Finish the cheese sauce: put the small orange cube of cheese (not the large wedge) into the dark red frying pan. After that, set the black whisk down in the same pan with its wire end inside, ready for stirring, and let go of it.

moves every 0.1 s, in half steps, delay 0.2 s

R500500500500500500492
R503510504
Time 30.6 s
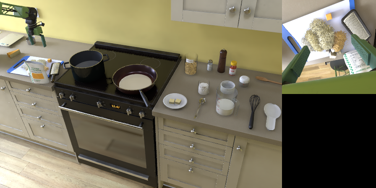C539 R295757726500600500592500460104e255647627

R507524508500500500481
R514542517
R518552521500500500481
R520560522
R520558522500500500486
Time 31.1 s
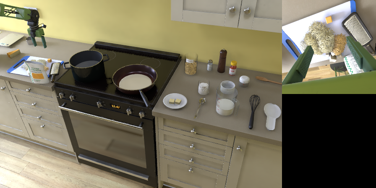C539 R297763728500600500592500460080e257651630

R516552520
R514544517500500500493
R511534513
R510526510
R505518507
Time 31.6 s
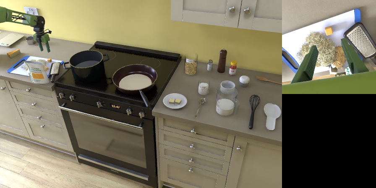C539 R302777733500600499592500460056e261662638

hold
R500498500
hold
R500500500500500500495
R500512500
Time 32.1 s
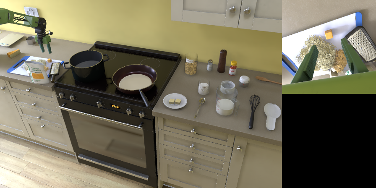C539 R303780735500600500592500460056e262665640

R500534500501500498491
R502554501
R501566503502498501500
R502566501
R502558501
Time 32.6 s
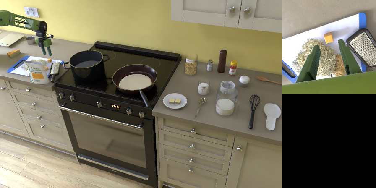C539 R303788735500600500592500460043e263667642

R500542500
R500532500
R500516500
R500504500
R500502500500500500475
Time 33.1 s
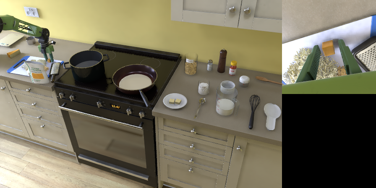C539 R303801735500600500592500461043e265674646

hold
hold
hold
hold
hold
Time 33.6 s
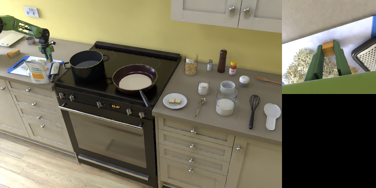C539 R303801735500600500592500461023e265674646

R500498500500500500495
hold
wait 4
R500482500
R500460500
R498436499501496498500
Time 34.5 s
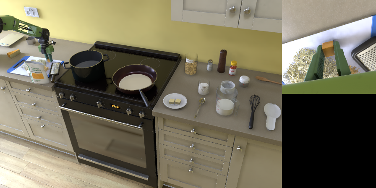C539 R303801735500600500592500461023e265674645

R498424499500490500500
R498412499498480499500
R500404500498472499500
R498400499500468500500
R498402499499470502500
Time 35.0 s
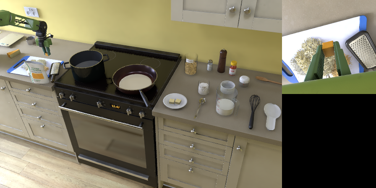C539 R303784735500600501595500469022e262666641

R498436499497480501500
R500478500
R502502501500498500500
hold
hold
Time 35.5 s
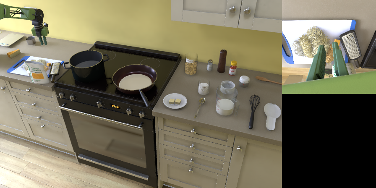C539 R302764735500600500599500489018e260659636

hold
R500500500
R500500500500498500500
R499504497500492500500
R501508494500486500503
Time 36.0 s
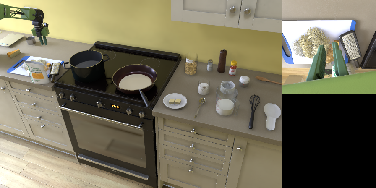C539 R302764735500600500599500489018e260658636

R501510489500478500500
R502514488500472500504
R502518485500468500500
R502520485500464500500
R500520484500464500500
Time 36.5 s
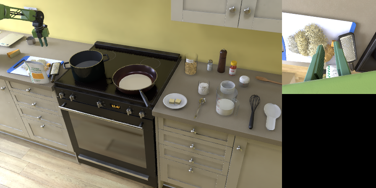C539 R303767733500600500600500506024e261658635

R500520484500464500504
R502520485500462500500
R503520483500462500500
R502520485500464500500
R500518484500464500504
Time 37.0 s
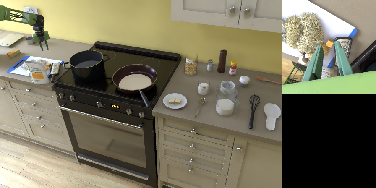C539 R303772728500600500592500539028e261657634

R502520485500464500500
R503520483500464500500
R503520483500464500500
R503518483500464500505
R502520485500462500500
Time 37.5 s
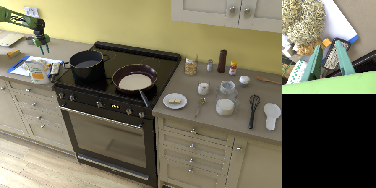C539 R304778724500600500573500568032e263656633

R501522487500462500500
R500524488498466499500
R501528489498470499500
R503544490500480500500
R503562490
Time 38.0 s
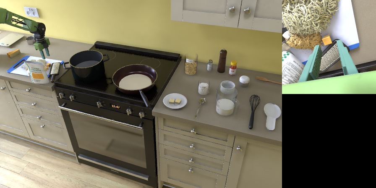C539 R304784720500600500546500589037e264657633

R500564496
R498552499
R498536499
R500526500
R500512500
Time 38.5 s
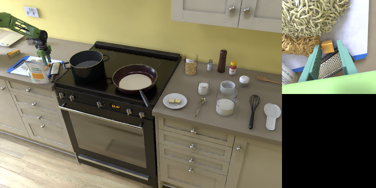C539 R304797718500600500538500593037e266662636

hold
R500502500500500500482
R500502500
hold
hold
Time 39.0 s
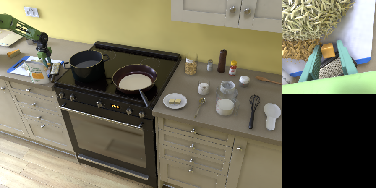C539 R304801718500600500538500593028e267664638

hold
R500500500500500500494
R500500500
hold
hold
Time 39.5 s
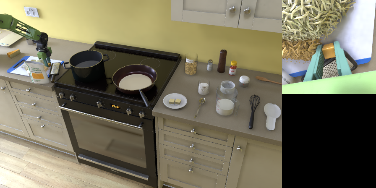C539 R304801718500600500538500593024e267664638

hold
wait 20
R500482500
R500460500500502500500
R500436500500506500500
R500424500500510500500
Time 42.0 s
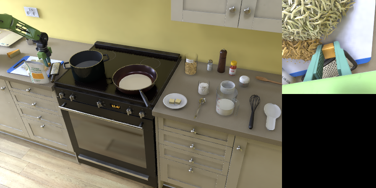C539 R304800718500600500538500593024e266663637

R500412500500520500500
R500402500500530500500
R502400501500534500500
R502402501500532500500
R500412500500528500500
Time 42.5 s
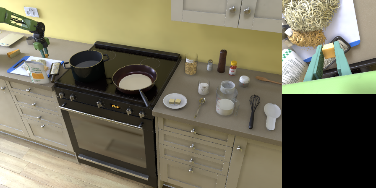C539 R304778718500600500551500586024e263653630

R500428500500524500500
R500444500500520500500
R500460500500514500500
R502480501499508502500
hold
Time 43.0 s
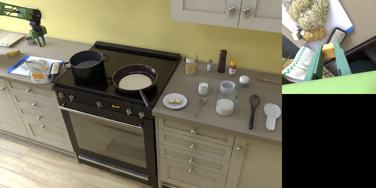C539 R305756718500600501571499570024e260645623

R500502500500500500500
hold
hold
hold
B500497499
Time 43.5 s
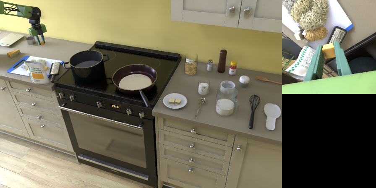C539 R305754718500600500574500568024e260644622

B500490498
B500483496
B500476495
B500470494
B500464492
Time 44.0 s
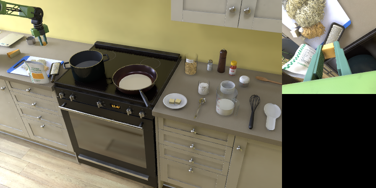C539 R311754716500600500574500567024e264644620

B501458490
B501452489
B501447489
B502444488
B503440487
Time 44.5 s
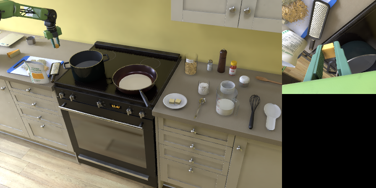C539 R343754701500600500577500564024e293644607

R500500500 B504437486
B504434486
B505433485
B507432485
B507431485
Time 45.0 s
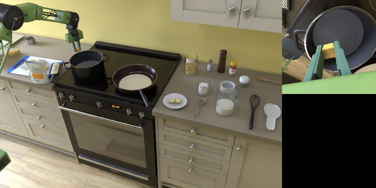C539 R381754683500600500580500561024e323644594

B507431485
B508433485
B509435485
B509438486
B509441487
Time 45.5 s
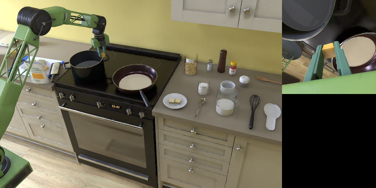C539 R427754661500600500583500556024e364644575

B509445488
B509449489
B509454490
B508459491
B507465492
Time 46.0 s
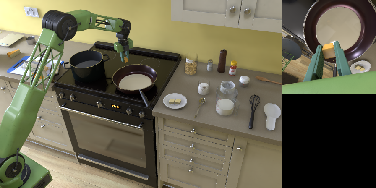C539 R465754642500600500585500552024e399644558

B506472493
B505478495
B503484497
B502491498
hold
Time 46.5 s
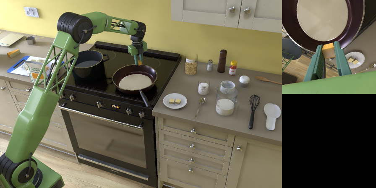C539 R485754632500600500587500550024e419644549

hold
hold
hold
hold
hold
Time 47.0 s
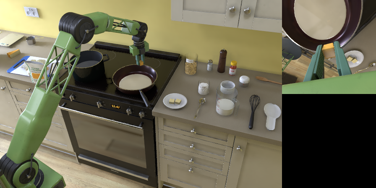C539 R486754631500600500587500550024e421644548

R500518500
R500538500
R500558500
R500568500
R500582500
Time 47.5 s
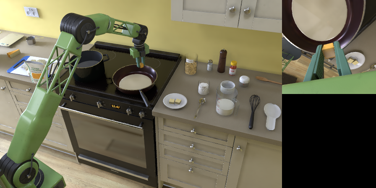C539 R486759631500600500587500549024e422645549

R500590500
R500588500
R500580500
R500568500
R500558500
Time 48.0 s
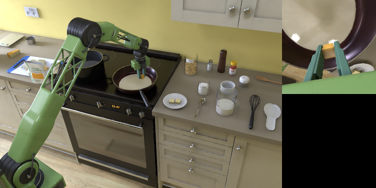C539 R486782631500600500587500549024e426654554

R500548500
R500538500
R499526502
R500518500500500500524
R500510500
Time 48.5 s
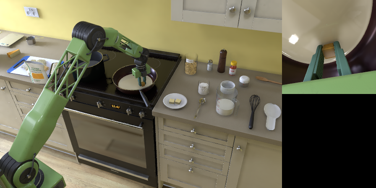C539 R486796631500600500587500549024e430661559

hold
hold
hold
hold
R500480500
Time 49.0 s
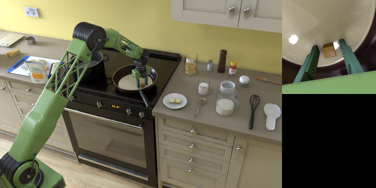C539 R486797631500600500587500550048e430662560

R501458498
R510436495500504500500
R523424492500508500500
R544422484500514500500
R561424476500520500500
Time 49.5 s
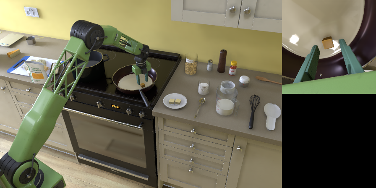C539 R488787631500600500588500548048e429658557

R572428473500524500500
R572430473500524500500
R577438471500524500500
R584446469500526500503
R591458466500526500503
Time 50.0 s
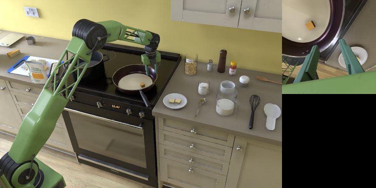C539 R508765624500600500596500527048e435654547

R594468465500524500500
R598478464500524500500
R599484462500524500500
R598492464500524500500
R598496464500524500500
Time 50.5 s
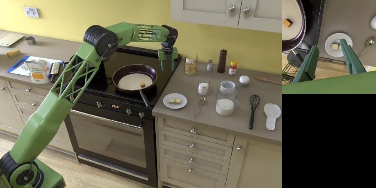C539 R531757616500600500600500506051e446660542

R596500464498524499500
R592502465499522498500
R580502469501520498500
R568500476500516500500
R551502482500512500500
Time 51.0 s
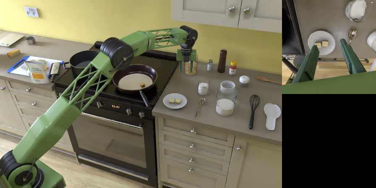C539 R557756607500600500599500484051e463675539

R535504487500508500500
R516498494501504498500
R506502500
R500500500
hold
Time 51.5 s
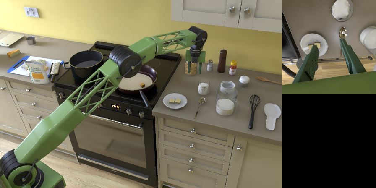C539 R567756603500600500597500476051e472686538

hold
B501493497
B504481492
B508467487
B511456483
B513447480
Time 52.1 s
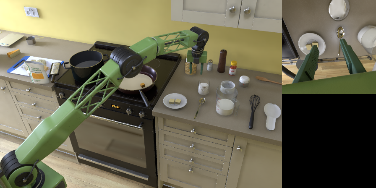C539 R571756600501600500597499475051e475686535

B515442477
B517441476
B517444477
B516450480
B514458483
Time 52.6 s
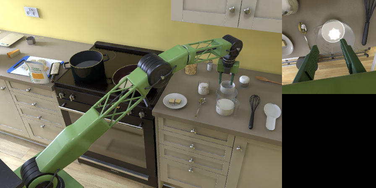C539 R610756569500600500595500468051e510686512

B511469487
B507482492
B503494497
hold
hold
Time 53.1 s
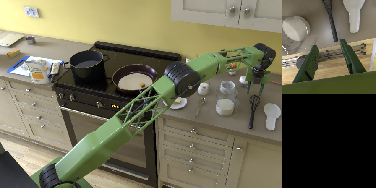C539 R638756546500600500593500462051e534686495

hold
hold
hold
R502518498
R506538499500500500497
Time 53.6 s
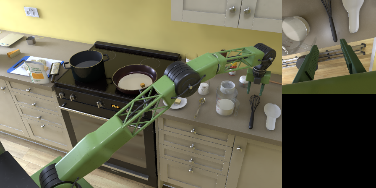C539 R638756546500600500593500462051e534686495

R510560499
R512570498500500500496
R514584498
R514594498
R510594499500498500500
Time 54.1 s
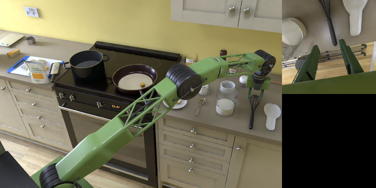C539 R640767546500600500593500462047e536691496

R506586499
R504576499
R502566498
R500554500
R500544502
